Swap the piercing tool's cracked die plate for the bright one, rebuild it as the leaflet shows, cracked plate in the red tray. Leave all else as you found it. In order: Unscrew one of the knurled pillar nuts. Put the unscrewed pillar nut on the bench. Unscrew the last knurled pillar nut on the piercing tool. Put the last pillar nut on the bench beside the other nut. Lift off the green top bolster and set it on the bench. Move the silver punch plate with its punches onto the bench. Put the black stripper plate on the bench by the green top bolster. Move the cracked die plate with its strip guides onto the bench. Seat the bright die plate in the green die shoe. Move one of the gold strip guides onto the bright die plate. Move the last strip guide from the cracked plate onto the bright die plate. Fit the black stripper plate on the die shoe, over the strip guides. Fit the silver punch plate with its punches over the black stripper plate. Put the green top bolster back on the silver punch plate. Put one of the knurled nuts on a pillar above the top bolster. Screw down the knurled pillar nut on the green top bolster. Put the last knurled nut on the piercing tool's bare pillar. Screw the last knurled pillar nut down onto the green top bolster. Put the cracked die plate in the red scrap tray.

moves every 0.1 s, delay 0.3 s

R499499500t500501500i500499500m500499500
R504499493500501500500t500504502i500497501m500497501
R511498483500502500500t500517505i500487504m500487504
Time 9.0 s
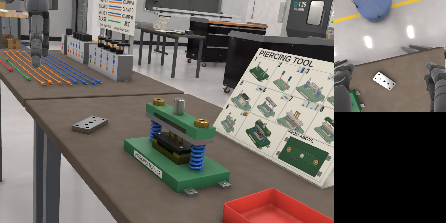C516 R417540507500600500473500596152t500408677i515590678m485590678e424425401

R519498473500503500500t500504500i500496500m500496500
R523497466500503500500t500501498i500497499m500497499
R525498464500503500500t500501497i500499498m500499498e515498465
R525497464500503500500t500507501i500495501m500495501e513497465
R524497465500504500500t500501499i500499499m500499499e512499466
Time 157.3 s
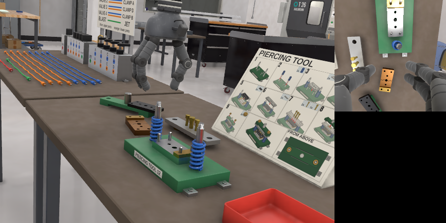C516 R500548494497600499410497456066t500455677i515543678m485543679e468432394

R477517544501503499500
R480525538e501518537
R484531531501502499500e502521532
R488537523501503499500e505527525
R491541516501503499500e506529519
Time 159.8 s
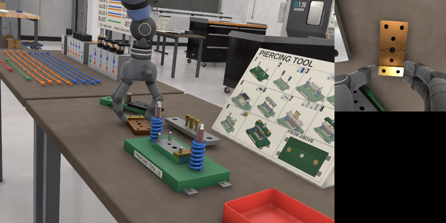C516 R485583530500600500406500465057t500460677i515539678m485539679e472455429

Rt500502499i500498499m500498499
Rt500506499i500495499m500495499
Rt500508498i500492498m500491498
hold
Rt500509498i500492498m500491498
hold
Ri500493499
hold
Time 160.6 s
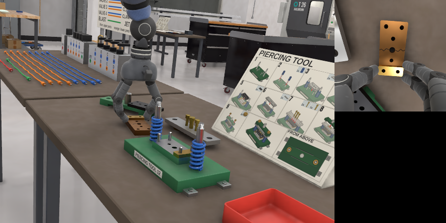C516 R485583530500600500406500465051t500463676i515536678m485536678e472455429

R499497500
R499487500500499500500
R499475498
R501461493500498500500e494475492
R504453486499497500500e494471485
R509452476499497500500e496472475
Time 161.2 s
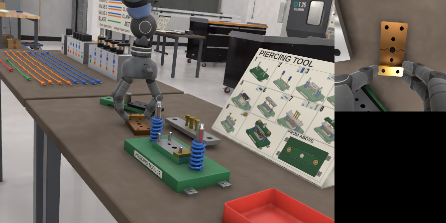C516 R485580530500600501407500464050t500463676i515536678m485536678e472454428

R512459467500497500500e499477467
R516467458500496500500e500480460
R518473453499496500500
R519481451499497500500
R520485450499497500500
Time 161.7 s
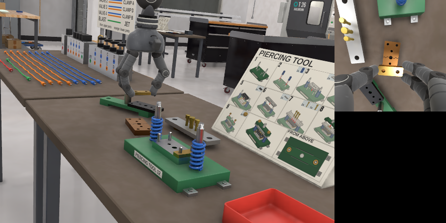C516 R489559518500600501408501460050t500463676i515536678m485536678e469440416

R520489449499497500500e500494456
R520490449499497500500e499495457
R519491449500496500500e498497458
R519496451499496500500e498499460
R516504459499497500500e500505469
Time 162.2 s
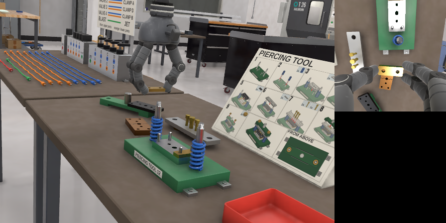C516 R499551491500600501411501454050t500463676i515536678m485536678e468433392

R511515469499498500500e504511478
R506527482499498500500e507517489
R503536490499498500500e510522497
R500537497500498500500e510522502
R500530500500498499500e508518502
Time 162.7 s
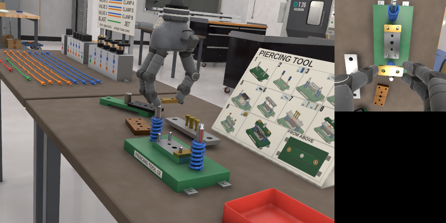C516 R507554470500600500414500449050t500463676i515536678m485536678e467434373

R498516500e505511502
R498505500e503506501
Re501502500
hold
R498499501
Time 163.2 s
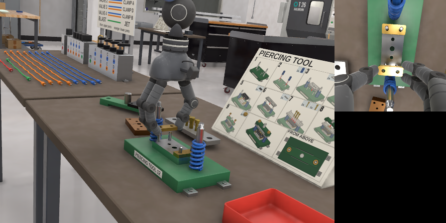C516 R508569468500600500415500447050t500463676i515536678m485536678e471442372

R497501502
R497502502
R496503502500499500500
R496503503
R497504502
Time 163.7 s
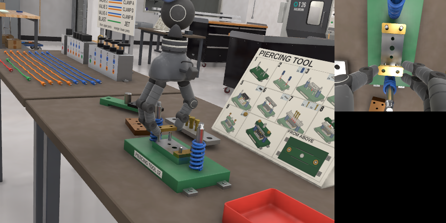C516 R507569468500600500415500447050t500463676i515536678m485536678e471442373

R498504501
R499498500
hold
hold
hold
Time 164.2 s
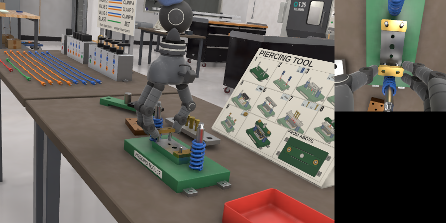C516 R507571469500600500416500446050t500463676i515536678m485536678e472443373

hold
hold
R498494501
R498490501
hold
hold
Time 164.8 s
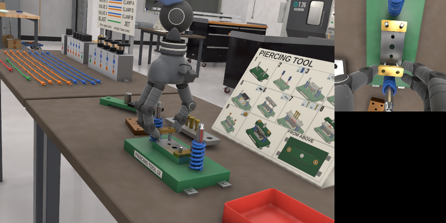C516 R507571469500600500416500446050t500463676i515536678m485536678e472443373

hold
hold
hold
R499500500501500501500
R499502500503500502500
R499504500503499502500
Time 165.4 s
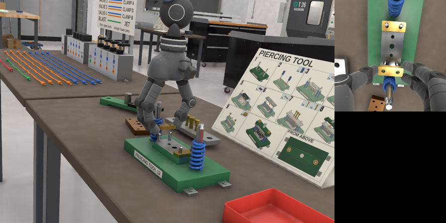C516 R507569469500600500416500446050t500463676i515536678m485536678e471442373

R499504500503499501500
R499504501
R499504500
R498498500
hold
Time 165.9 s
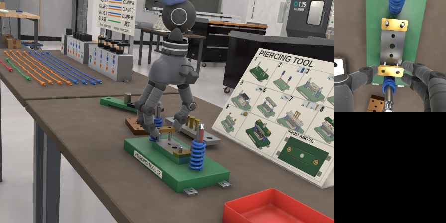C516 R507571469498600504416500445050t500463676i515536678m485536678e472445370

R499498501
hold
hold
hold
R498499500
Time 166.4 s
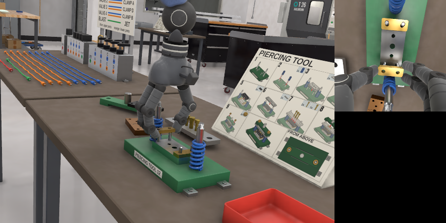C516 R507571469498600504416500445050t500463676i515536678m485536678e472445369

R499501500501500501500
R500503500
R500505500501500501500
R499498501500500500500
hold
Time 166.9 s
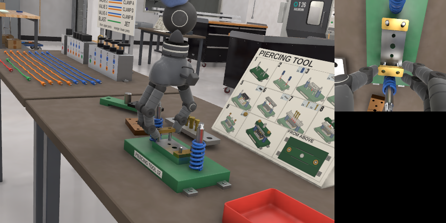C516 R507571469497600505416500445050t500463676i515536678m485536678e472445369

Rt500509498i500496500m500492499
Rt500506499i500494499m500495500
Rm500495500
Rt500505499i500494499
R499496500t500501500i500498500m500498500
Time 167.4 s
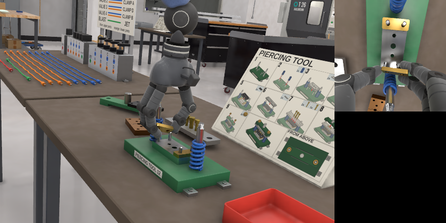C516 R507571469497600505416500445036t500471675i515530677m485528677e472446369

R499492500t500500501i500499501m500500501
R499491500t500499501i500500501m500501501
R499494501
R499497501
Rt500494501i500504500m500505500
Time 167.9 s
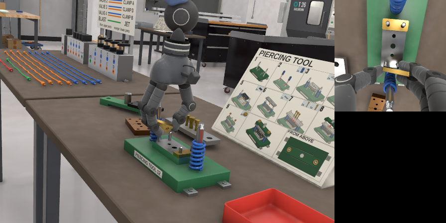C516 R507570469497600505416500445031t500473675i515527677m485525677e472445368

Rt500493501i500506500m500507500
hold
hold
hold
hold
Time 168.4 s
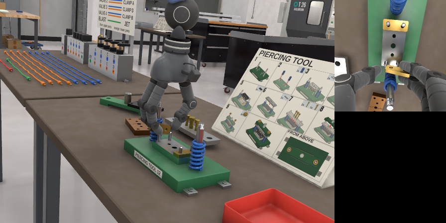C516 R507569469497600505416500445040t500468676i515531678m485531678e472445368

Rt500505500i500496500m500495500
Ri500490500m500490500
Rm500495500
Rt500505500i500496500m500496500
Rt500504500i500497500m500497500
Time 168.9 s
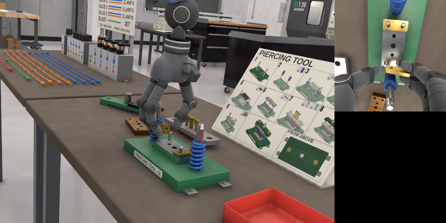C516 R507569469497600505416500445040t500468676i515531678m485531678e472445368

Rt500501500i500499500m500499500
Rt500502500i500497500m500497500
hold
hold
Rt500502500i500498500m500497500
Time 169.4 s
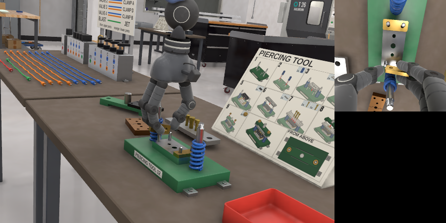C516 R507569469497600505416500445027t500474676i515523678m485524678e472445368

Rt500501500i500501500m500499500
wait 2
Rt500504500i500497500m500496500
Rt500502500i500499500m500498500
Rt500502499i500498499
Rt500502499i500498499m500498499
Ri500498500
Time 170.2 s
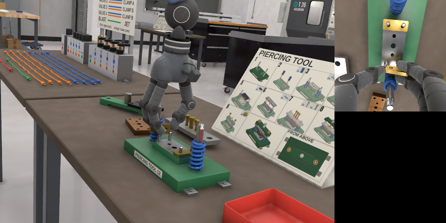C516 R507569469497600505416500445023t500476676i515522678m485522678e472445368

Rt500501501i500498501m500498500
Rt500500501i500501500m500499500
Ri500500501m500500501
Rt500501500i500499500m500499500
Rt500501500i500501500m500501500
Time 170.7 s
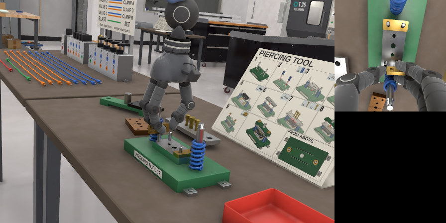C516 R507569469497600505416500445017t500480676i515519678m485519677e472445368

R500498501i500499500m500499500
R501498501
R501499500
R501499500
R501499500
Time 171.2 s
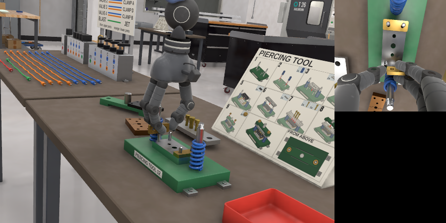C516 R507569469497600505416500445017t500480676i515520678m485519678e472445368

R501498501
R501498501
hold
hold
hold
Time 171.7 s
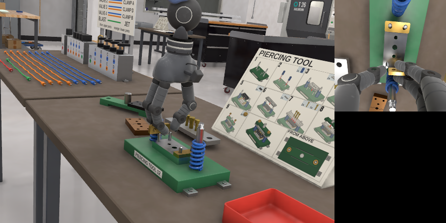C516 R509569469497600505416500445016t500480676i515519678m485518678e472445369

hold
R499499500503500502500m500501500
R500499499506500504500
R500499497507500505500
R500499497507500504500
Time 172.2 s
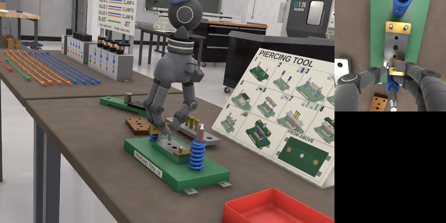C516 R509569469497600506416500445016t500480676i515519678m485518678e472445369

R500498499507500504500
R500498499507500505500
R500498499507500505500
R500499498507500505500
R500499498507500505500
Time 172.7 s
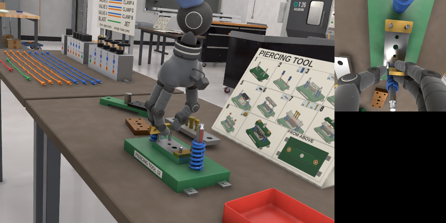C516 R510569468489598518416501445016t500480676i515519678m485519678e472450359

R500499498508500505500
R500499499508500504500
R500499498507500504500
R500499499504500503500
R501499499
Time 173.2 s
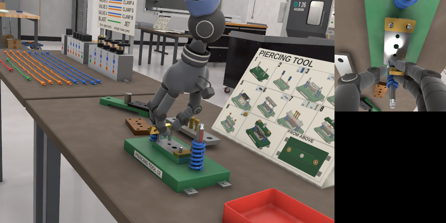C516 R510569468481593530416501445016t500480676i515519678m485519678e471457350

R501499500
R501499499
R501499499
R501500499
R501500499
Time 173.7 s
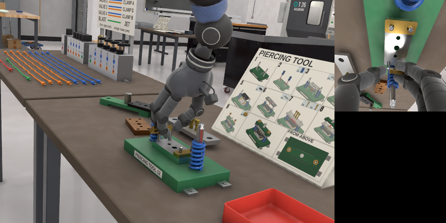C516 R511569467478591535416501445016t500480676i515519678m485519678e471460346

R501499499
R501499499
R501499499
hold
hold
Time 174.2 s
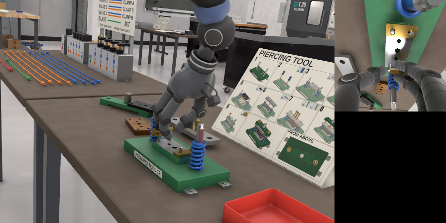C516 R512570466478591535416501445016t500480676i515519678m485519678e471461346

hold
hold
R498498502497500498500e501494508
R498497502494500496500e501487516
R498496503492500494500
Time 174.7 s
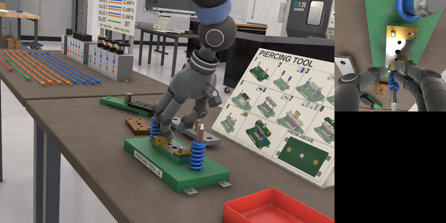C516 R513570466478591535416501445016t500480676i515519678m485519678e471461346

R498497503492500494500
R498497503492500494500
R499497502492500494500
R499497502491500494500
R498498502491500495500
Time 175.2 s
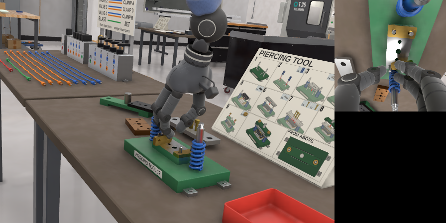C516 R513570467485596525416501445016t500480676i515519678m485519678e471455352

R498497503491500495500
R498497503492500494500
R498497503492500494500
R497498502492500495500
R498500503494500496500
